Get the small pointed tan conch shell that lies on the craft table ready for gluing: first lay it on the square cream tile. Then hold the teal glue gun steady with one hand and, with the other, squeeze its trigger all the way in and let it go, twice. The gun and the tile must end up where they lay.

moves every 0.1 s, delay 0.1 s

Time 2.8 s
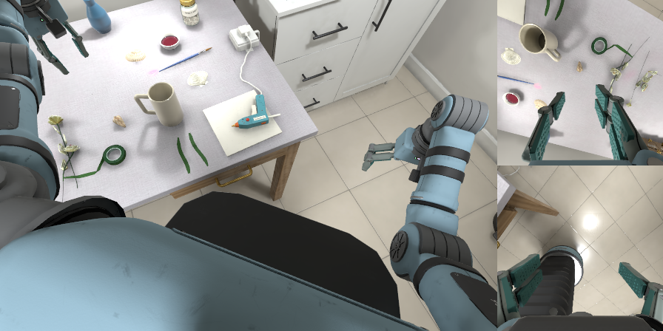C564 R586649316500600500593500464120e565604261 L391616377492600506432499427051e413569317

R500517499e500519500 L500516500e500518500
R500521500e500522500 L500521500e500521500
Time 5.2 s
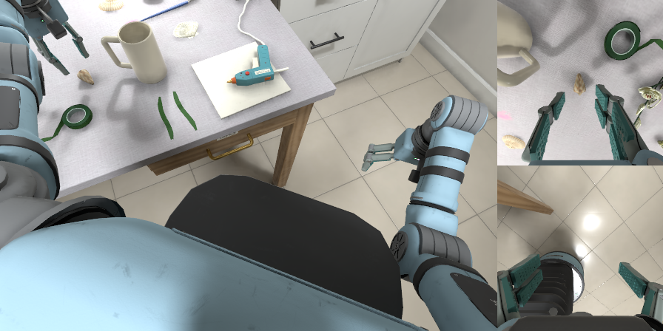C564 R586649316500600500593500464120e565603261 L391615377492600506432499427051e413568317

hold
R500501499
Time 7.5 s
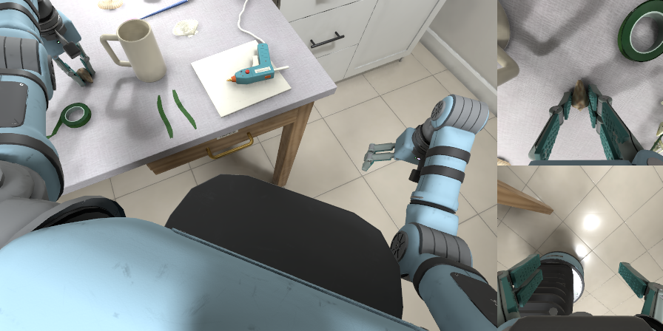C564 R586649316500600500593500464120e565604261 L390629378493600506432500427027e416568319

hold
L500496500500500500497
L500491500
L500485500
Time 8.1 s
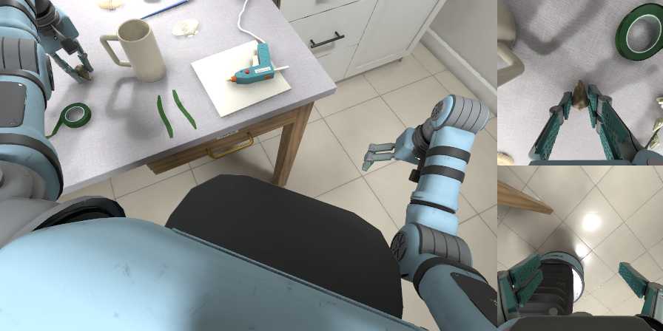C564 R586649316500600500593500464120e565604261 L390626378493600506432500426027e416568318

L500487499
hold
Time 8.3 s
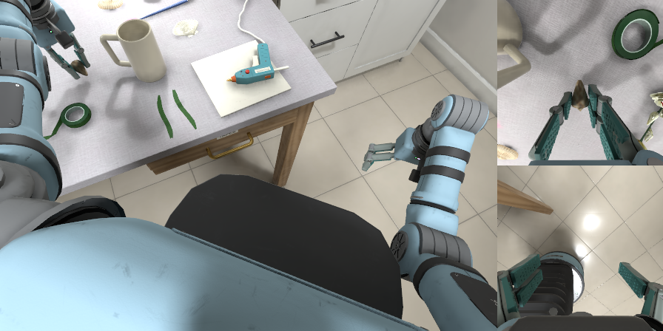C564 R586649316500600500593500464120e565604261 L390622378493600506432500427027e415568318

hold
L500500500
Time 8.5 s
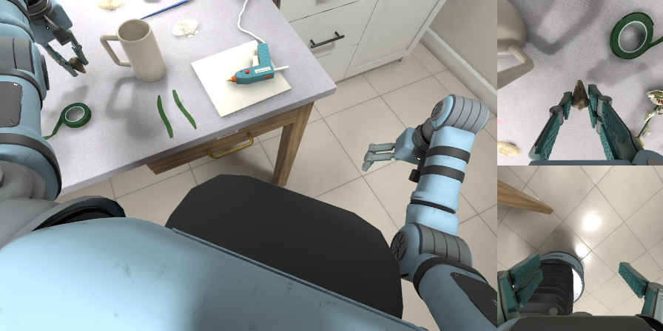C564 R586649316500600500593500464120e565604261 L390621378493600506432500427027e415568318

hold
L500498500
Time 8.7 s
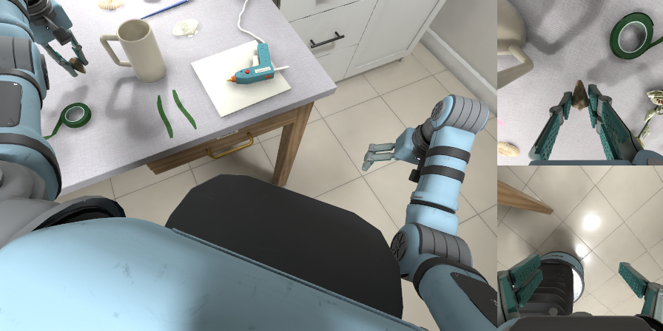C564 R586649316500600500593500464120e565604261 L390621378493600506432500427027e415567318

L500493500
L501485500500499500500
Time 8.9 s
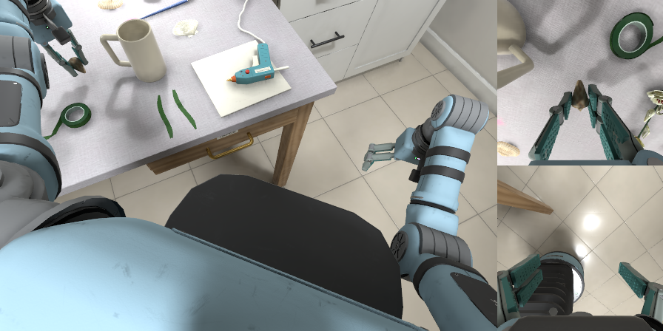C564 R586649316500600500593500464120e565604261 L390620378493600506432500427027e415567318

L504474502501498499500
L509465505502496498500
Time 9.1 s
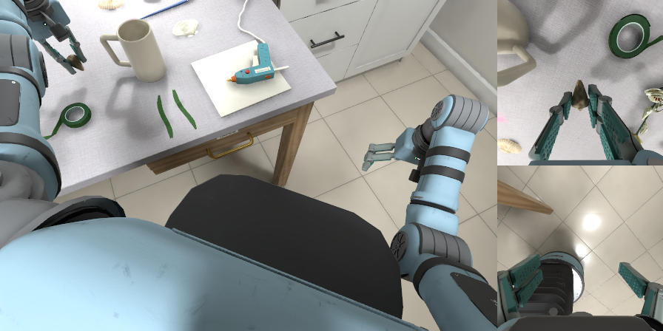C564 R586649316500600500593500464120e565604261 L391618378493600506433500426027e414567318

L518459510503493497500
L528458514503490495500
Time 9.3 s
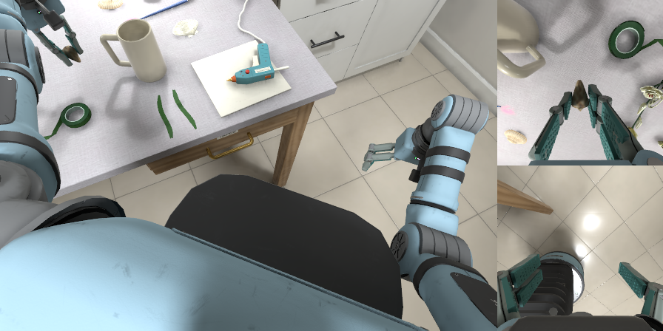C564 R586649316500600500593500464120e565604261 L392611379494600508434502425027e414565319

L536461517504487494500
L541465518504485493500
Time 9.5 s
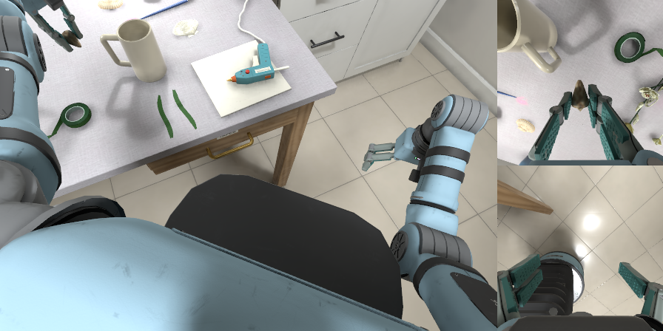C564 R586649316500600500593500464120e565604261 L397602382496599510440506420027e417561321

L544471517503483493500
L548475516503483493500
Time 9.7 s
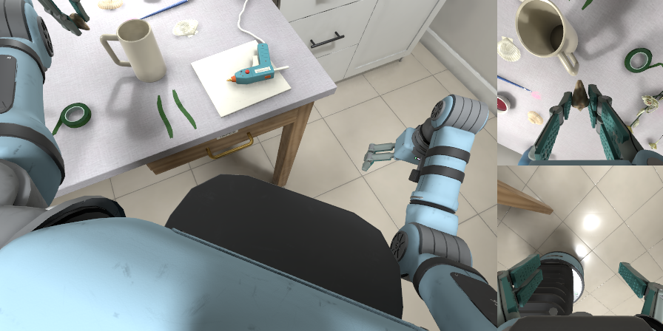C564 R586649316500600500593500464120e565604261 L405595386500599513449511415027e421558324

L551481514502482494500
L552488512501482494500
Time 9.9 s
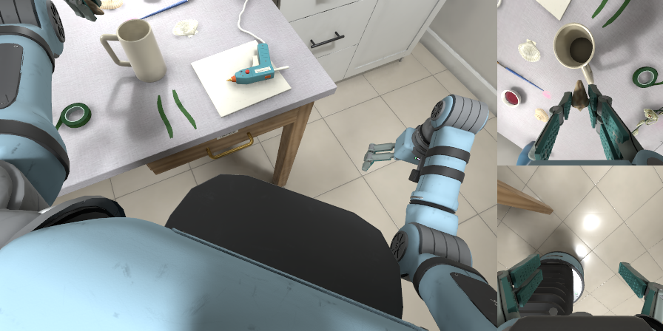C564 R586649316500600500593500464120e565604261 L415589389503599515461515409027e426555326

L554497509499483494500
L554505507499484495500
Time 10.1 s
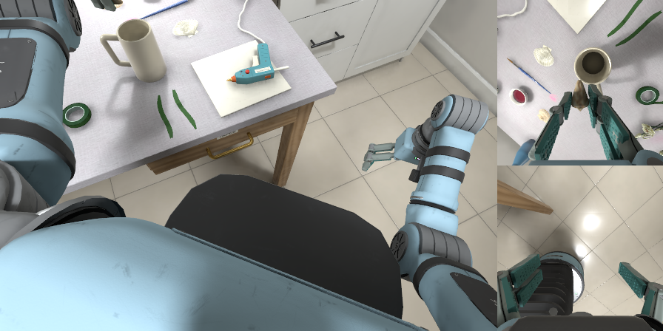C564 R586649316500600500593500464120e565604261 L426587392504599516474516405027e432554328

L554513504498484495500
L551520501497485495500
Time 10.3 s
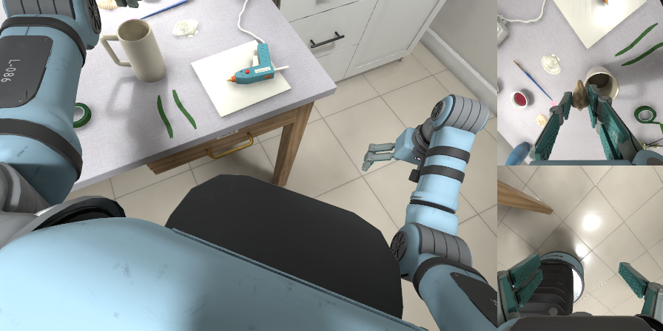C564 R586649316500600500593500464120e565604261 L437587393505599515486516402027e438555329

L547526497496487496500
L544532494495488497500
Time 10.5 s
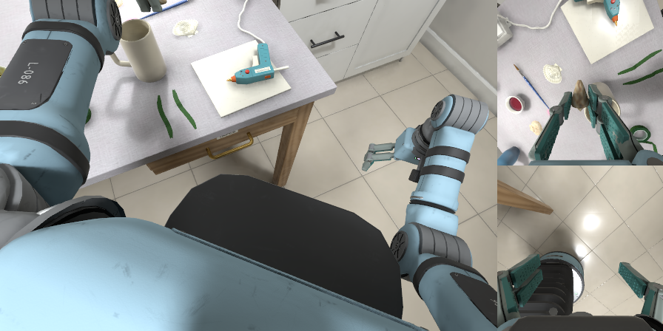C564 R586649316500600500593500464120e565604261 L448591394507599514497514401027e444557330

L540535492495489497500
L537539489495490497500
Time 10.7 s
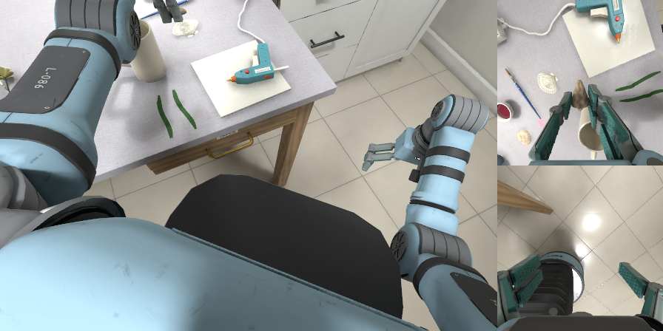C564 R586649316500600500593500464120e565604261 L457598392507599511507511401027e449561329

L532542487495492497500
L528544487495493497500
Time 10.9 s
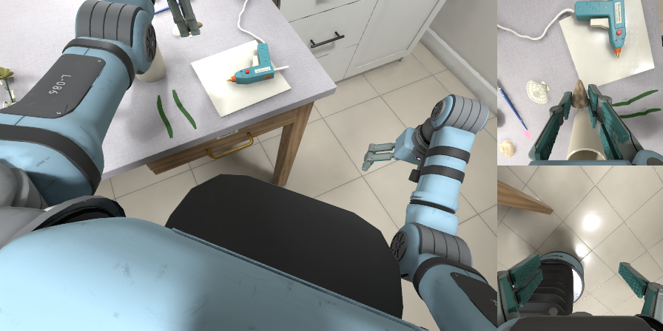C564 R586649316500600500593500464120e565604261 L465605390508599508514507401027e453565328

L521541489496495498500
L512536492498497499500
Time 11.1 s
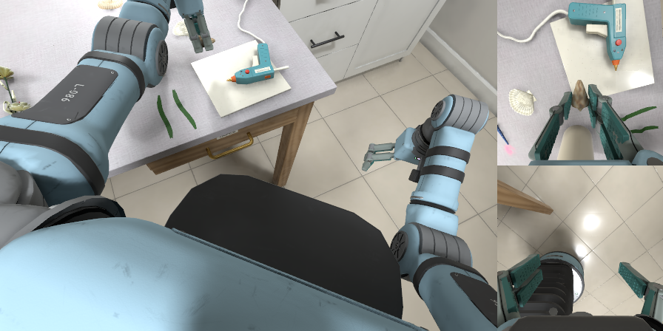C564 R586649316500600500593500464120e565604261 L471615388509599505520503402027e456569327

L505527496
L501518499500499499500
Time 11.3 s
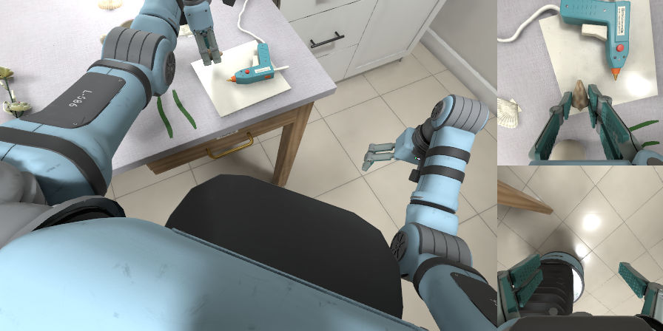C564 R586649316500600500593500464120e565604261 L474622386510600503522501403027e458572325

L500508500
hold
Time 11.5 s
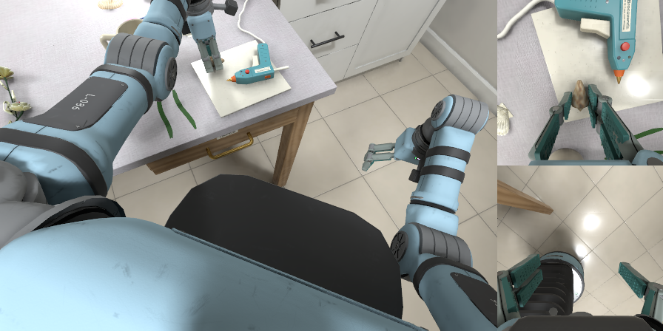C564 R586649316500600500593500464120e565604261 L474627386510599503523500403027e458574325

hold
hold
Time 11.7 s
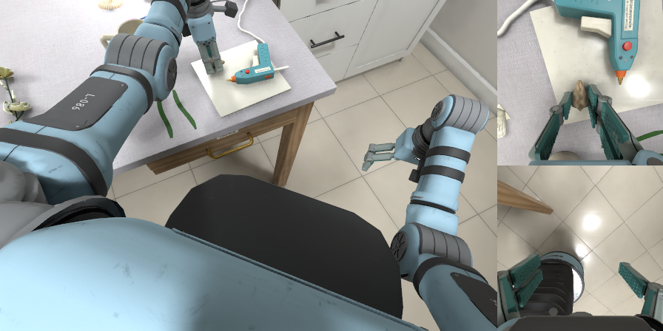C564 R586649316500600500593500464120e565604261 L474627386510599503523500403027e458574325

R497499503501501502460 L500500500500500500517
R494499507502503505460 L500499500
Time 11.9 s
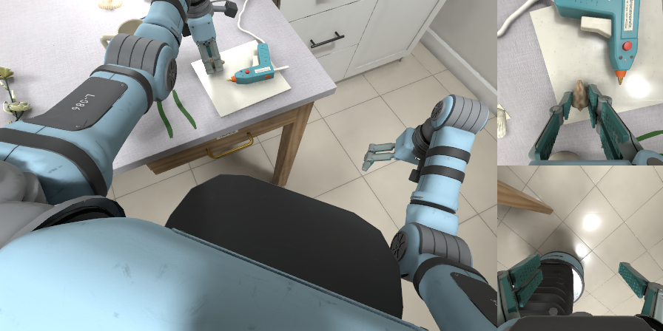C564 R586649316500600500593500464120e565604261 L474627386510599503523500403027e458574325

R490497511503505509460 L499494500
R487494514504507512460 L499488499500500500509
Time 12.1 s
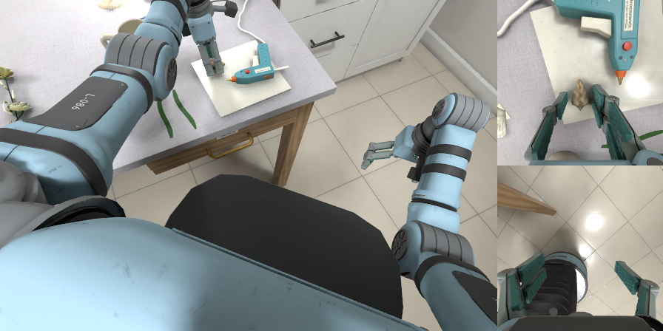C564 R584649318495600502592505461103e565604261 L474627386510599503523500403044e458574325

R485490516505509515467 L501480497501500499500
R484488516504510516500 L505477495501500498500
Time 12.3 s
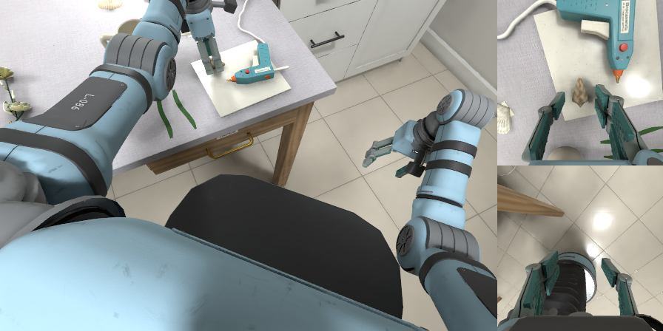C564 R581648321487599505589514457064e567602263 L474624385511599503523500403051e458574325

R483485517503511517500 L514482490501499494500
R483484517503511518500 L523489485502499490500
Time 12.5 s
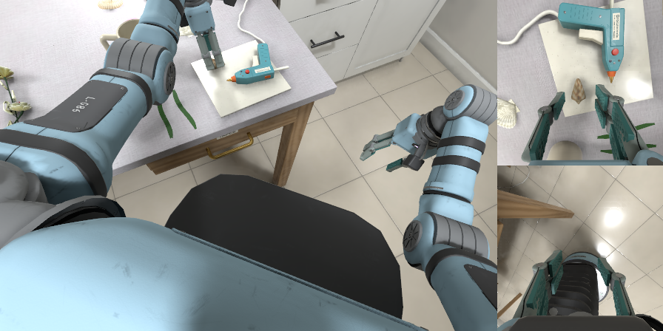C564 R578645324476597509583525451060e569600264 L476619384513599505524502403051e457575324

R483484517504511518500 L528491481503498487500
R482484517504510518500 L529489479503498486500
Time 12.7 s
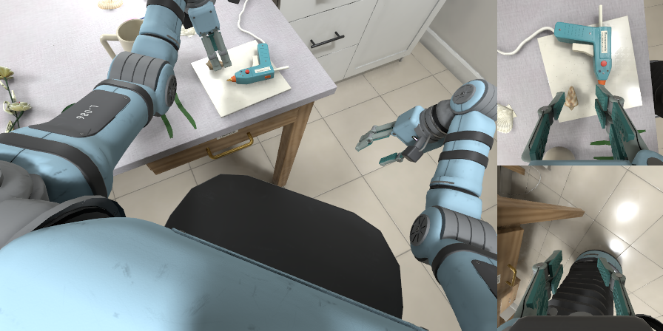C564 R574642328465593513575536445060e571598265 L481617381520598508525502403051e457579322

R481484517503510518500 L527489480502499487500
R480483518503510518500 L524491482502500489500
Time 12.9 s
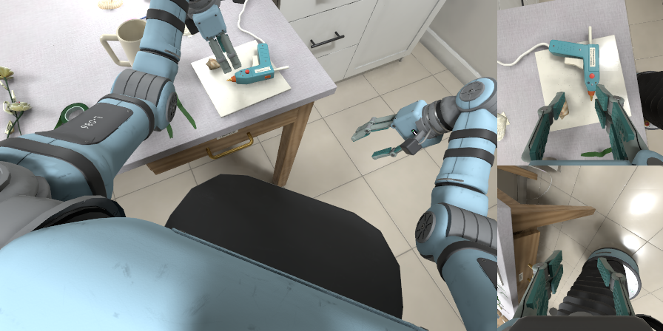C564 R570639331455588517566546441060e572597266 L487614377529595511527503404051e456585319

R481483519504510518500 L517499489501500493500
R481483518504510518500 L509506497
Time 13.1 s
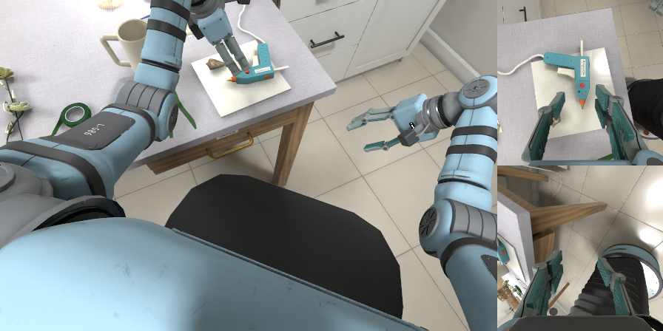C564 R566635335446581522556554438060e573596267 L491613373535593513527503404051e456589317

R482482518503511518500 L504506500
R484481517502510518500 L501502500499500499500
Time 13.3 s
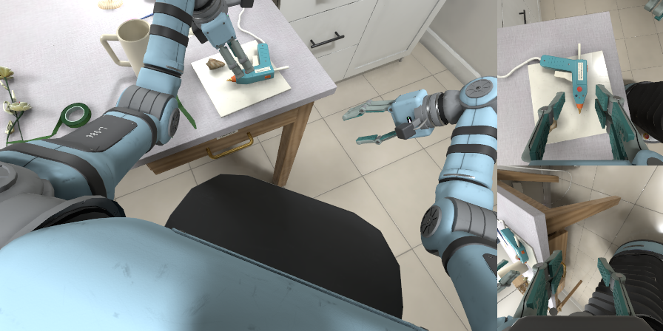C564 R562632339438573528544562435060e574595268 L492614373536592513527503404051e456590316

R487481515501509517500
R490482513500508516500
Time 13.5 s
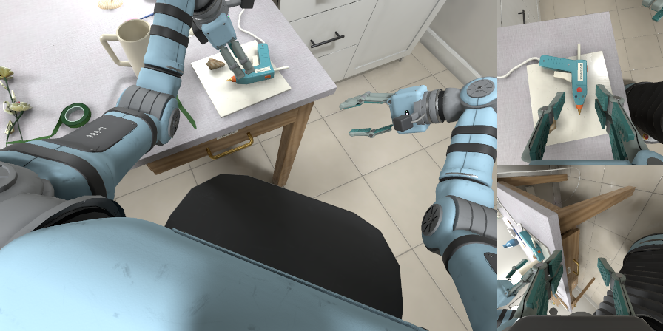C564 R559628342432565533532567433060e574594268 L493615373536592512528502404051e456590315

R494485509500507512500 L500500500
R497489506500505508500
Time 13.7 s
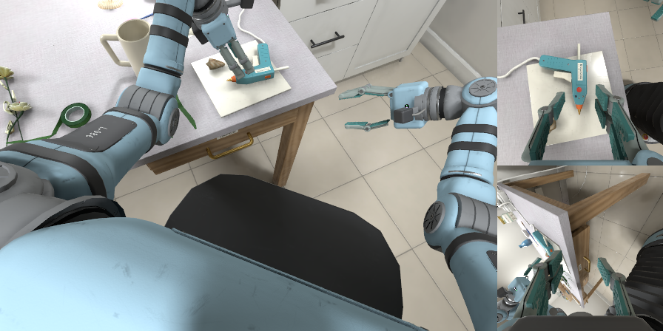C564 R557625345427558537521570431060e574593269 L493615373537592512528502404051e456590316

R499494503
R499498501500501502500
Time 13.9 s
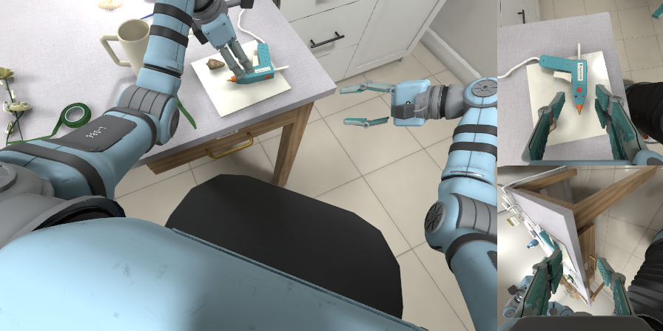C564 R557622346426555539515570431060e574593269 L493615373537592512528502404051e456590316

hold
hold
